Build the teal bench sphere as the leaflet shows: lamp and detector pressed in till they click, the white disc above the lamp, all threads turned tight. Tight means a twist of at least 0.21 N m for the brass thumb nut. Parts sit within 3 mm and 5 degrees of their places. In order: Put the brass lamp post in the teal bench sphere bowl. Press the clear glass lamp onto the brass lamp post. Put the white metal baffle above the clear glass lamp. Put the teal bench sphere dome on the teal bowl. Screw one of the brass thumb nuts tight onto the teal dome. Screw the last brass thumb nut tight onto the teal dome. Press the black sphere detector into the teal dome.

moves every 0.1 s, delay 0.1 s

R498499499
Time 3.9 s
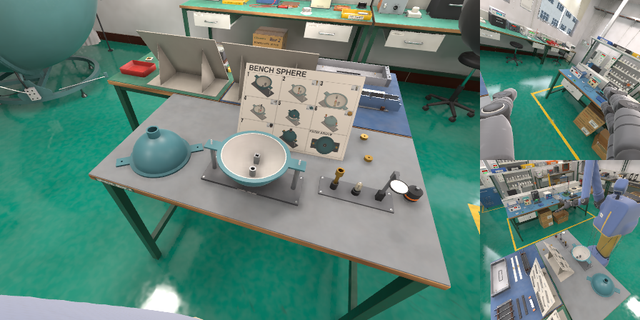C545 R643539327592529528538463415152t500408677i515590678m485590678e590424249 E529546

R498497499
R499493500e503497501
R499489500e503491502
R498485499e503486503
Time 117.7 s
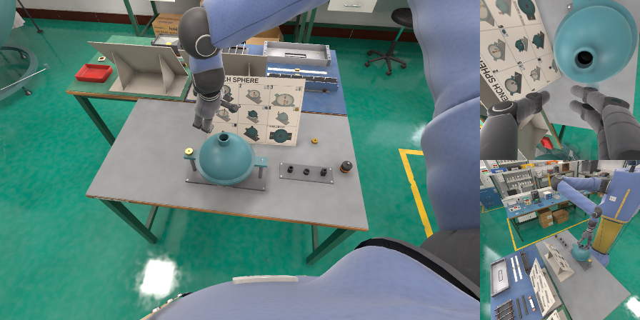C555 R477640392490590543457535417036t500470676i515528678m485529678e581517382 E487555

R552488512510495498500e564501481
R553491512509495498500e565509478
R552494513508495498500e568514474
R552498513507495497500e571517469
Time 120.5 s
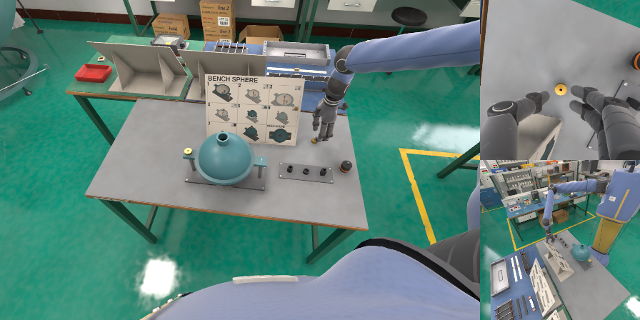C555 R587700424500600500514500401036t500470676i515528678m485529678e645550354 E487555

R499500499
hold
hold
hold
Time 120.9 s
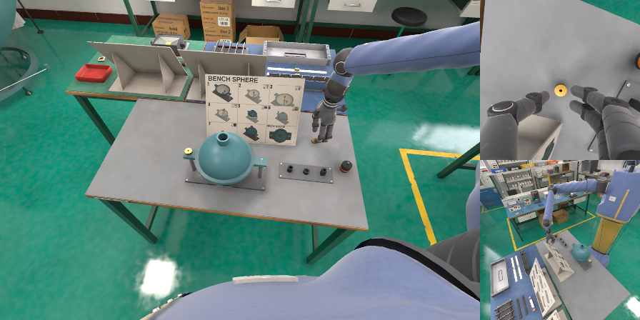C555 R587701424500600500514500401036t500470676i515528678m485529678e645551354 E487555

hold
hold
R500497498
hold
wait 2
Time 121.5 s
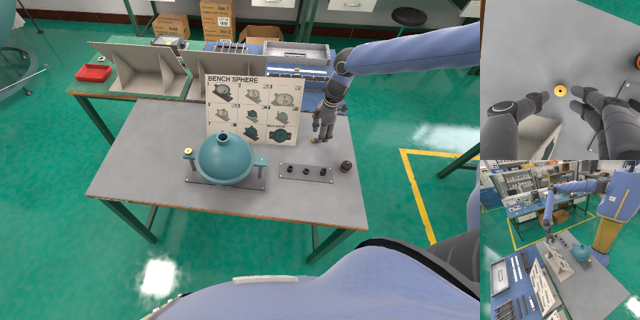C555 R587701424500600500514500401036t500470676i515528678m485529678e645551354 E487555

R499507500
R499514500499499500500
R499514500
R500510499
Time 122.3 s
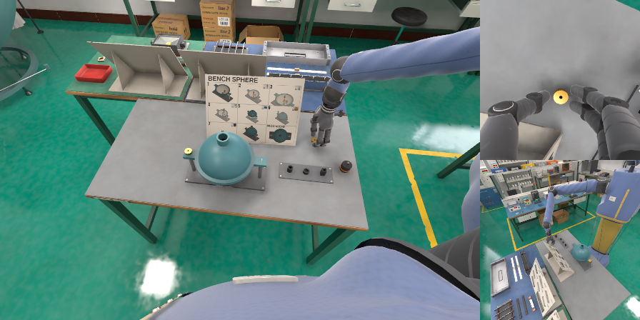C555 R587709424500600499515499401033t500472676i515527678m485528678e642555356 E487555

Rt500504500i500495500m500496500
Rt500504500i500495500m500496500
Rt500504500i500495500m500496500
R499499499t500504500i500495500m500496500
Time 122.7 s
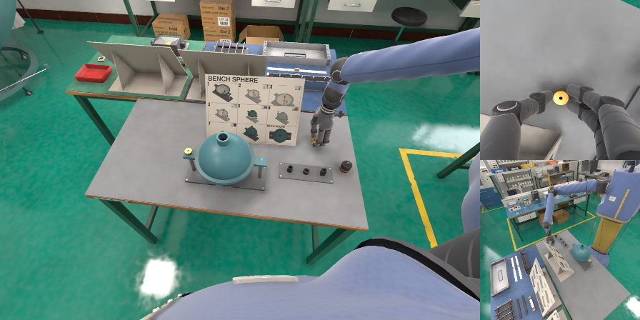C555 R587710424500600499515499401022t500477676i515521678m485523678e642556356 E487555

Rt500499500i500495500m500496500
Ri500495500m500501500
Rt500503499i500498499m500499499
Rt500507498i500498498m500497499
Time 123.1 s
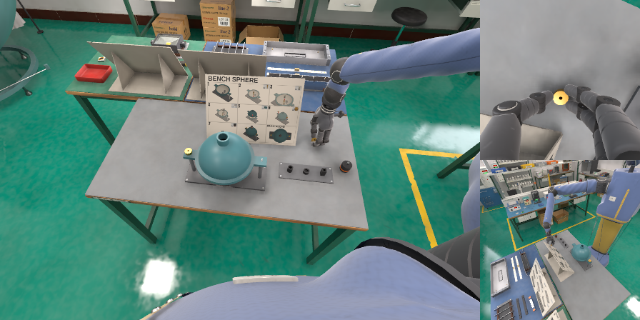C555 R587710424500600499515499401020t500476677i515517679m485521678e642556356 E487555

Rt500508498
Rt500505499i500498499
Rt500505499i500497499
Ri500496499m500496499
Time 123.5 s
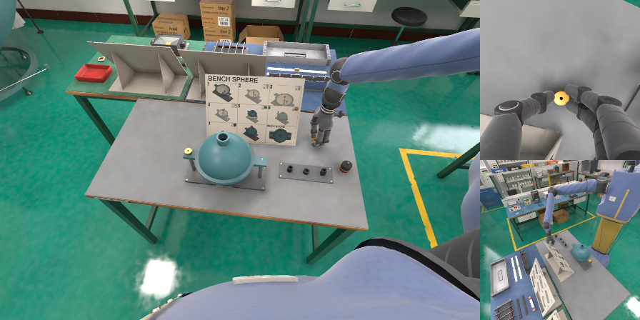C555 R587710424500600499515499401018t500479676i515518678m485521678e642556356 E487555

R500496498
R499486498500499499500
R498473498501497499500
R494459496501494500500t500505498e507480496
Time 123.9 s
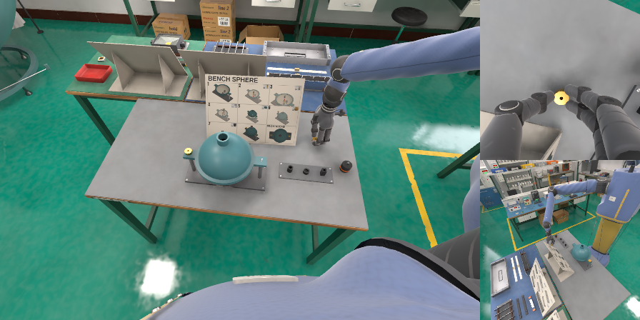C555 R587706424501600500516500401018t500479677i515517678m485521678e642555356 E487555

R491450492500491500500e508474494
R485449488499490500500t500506498i500495499m500495499
R479452484499490500500t500507497i500495498m500494498
R473455481499489500500
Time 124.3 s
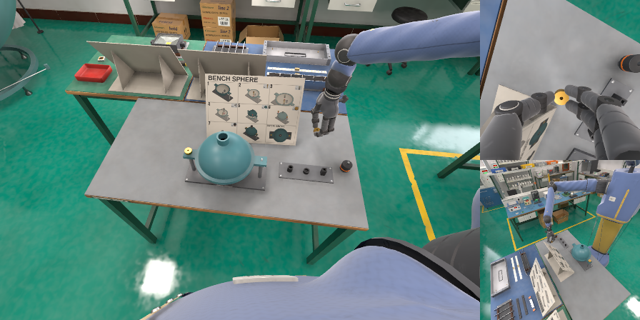C555 R583686421500600501528501404017t500479676i515517678m485521678e647544352 E487555

R468460477499489500500i500494498m500493498
R464465474499489499500t500507498e493483505
R462469472499489499500e491484507
R459475471499490500500e488488509
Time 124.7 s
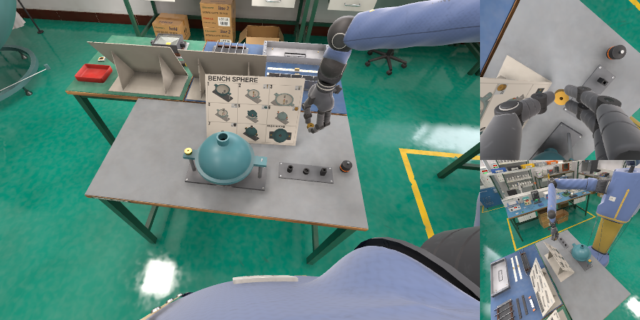C555 R569671411501600501544500410017t500479676i515517678m485521678e647537351 E487555

R457479469499490500500e487490510
R457483469499489500500e483494513
R457486469499489500500e482493514
R456491468499490500500e477495517
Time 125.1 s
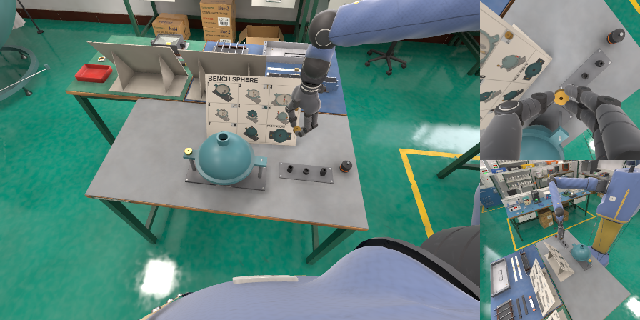C555 R552663399501600501557500418017t500479676i515517678m485520678e642532356 E487555

R455493467500490500500e474497518
R455497467500489500500e472499519
R456501469499489500500e471502520
R460506471499491500500e472505519
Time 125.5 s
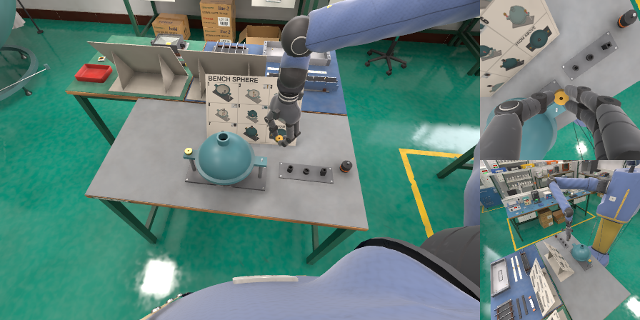C555 R533661385501600501570500428017t500479676i515517678m485520678e630529364 E487555

R466510475500492501500e473508516
R476514482500493501500
R486515489499495500500
R494514494
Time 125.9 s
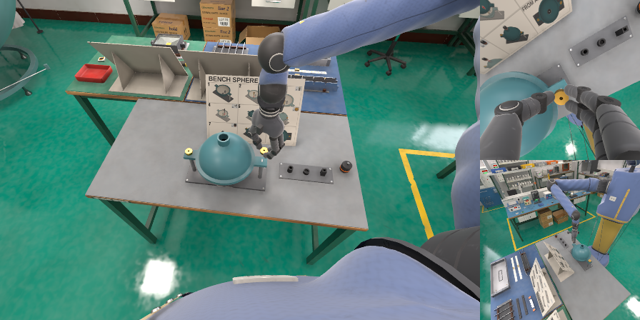C555 R521667376501600501577500437017t500479676i515517678m485520678e618532372 E487555

R498510497
R499506498501500501500
R499503498t500505498i500497499m500496498
hold
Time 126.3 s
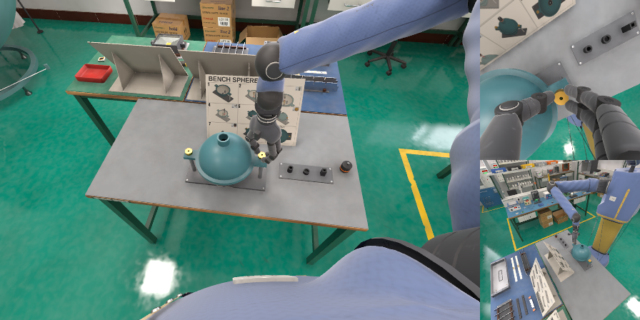C555 R519672375500600501578500438017t500479676i515517678m485520678e615535373 E487555

R499499499
hold
hold
hold
R501501500498500500500
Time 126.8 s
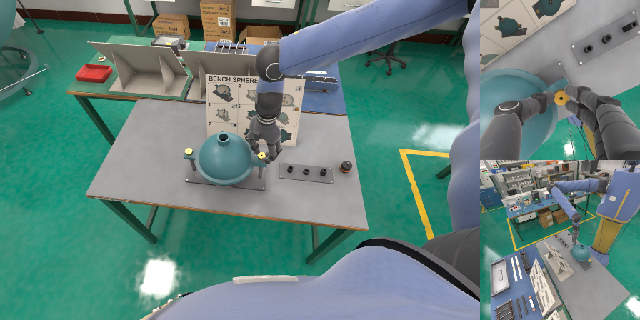C555 R519672375500600501578500438017t500479676i515517678m485521677e616536373 E487555

R503504500497500501500
R502506500
R500506499
R499505499
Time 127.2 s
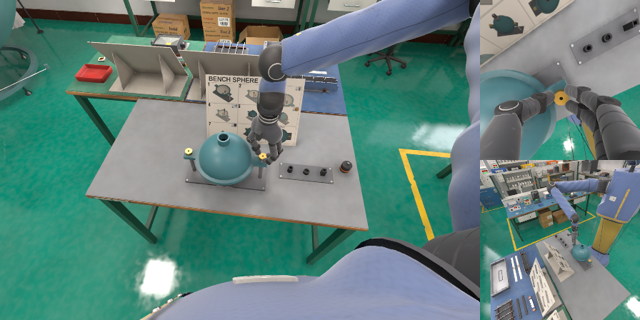C555 R520674375499600498578499437017t500479676i515517678m485521677e617538372 E487555

R499504498
R499502498
R499501498
hold
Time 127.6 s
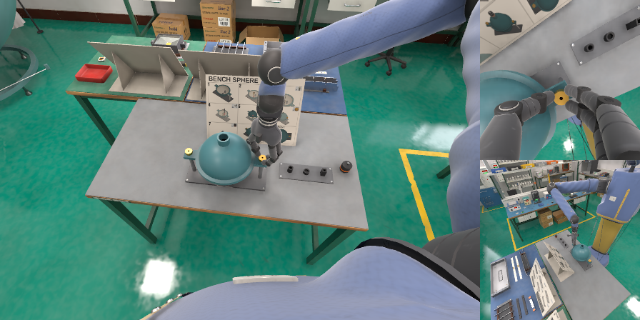C555 R520676375499600498578499437017t500479676i515517678m485521677e617539373 E487555

hold
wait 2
R500499499500508500500
R500499499500515500500e504501498
R500499499500518500500
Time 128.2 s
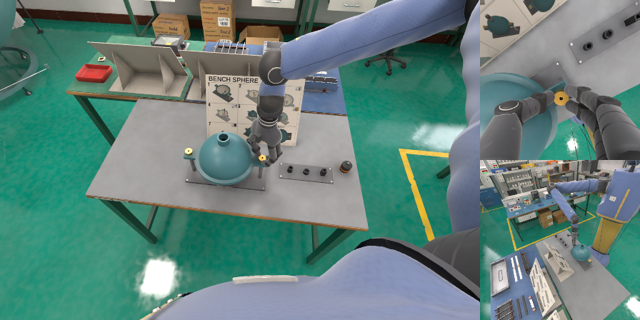C555 R520676375499600498573499431017t500479676i515517678m485521677e617540373 E487555

R500499499500519500500t500504499i500498500m500496499
R500499499500519500500t500501500i500499500m500499500
R500499499500517500500t500499500i500501500m500501500
R499499499500511500500t500498500i500503500m500502500
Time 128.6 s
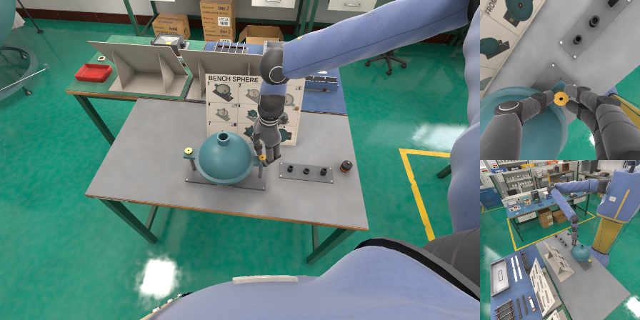C555 R521676375499600498552499414018t500478677i515517678m485521678e618540372 E487555

Rt500496500i500504500m500503500
R498500499501500499500t500495500i500505500m500504500
R501501498502500498500t500493500i500511500m500508500
R513501492m500505500
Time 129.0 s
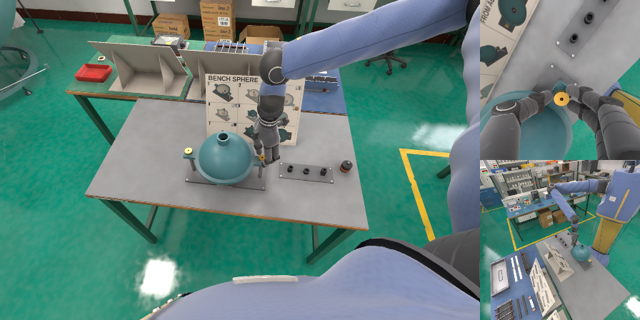C555 R520676376499600499546500411026t500474677i515521678m485525678e618541372 E487555

R526500486t500496500e526499486
R527499479
R516498474
R497499474
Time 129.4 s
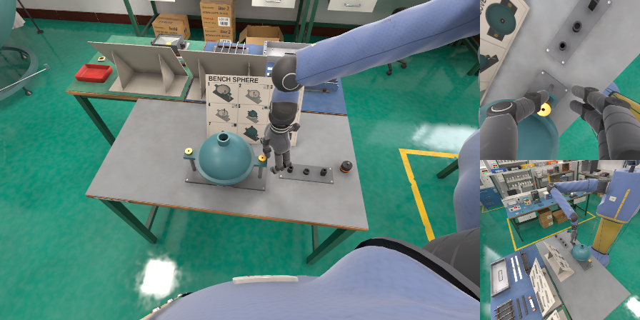C555 R530677369500600500546500411039t500468677i515529678m485529678e625541368 E487555

R481499480
R472499490
R471499501t500496501
R475499514t500493502e478498511
